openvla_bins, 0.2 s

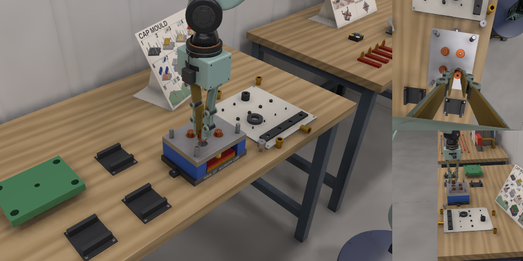R 19 -5 1092, 0 80 60, 66 45 -60, 20. Camera 780, 0 -80 -60

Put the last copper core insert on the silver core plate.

128 131 130 128 128 128 0
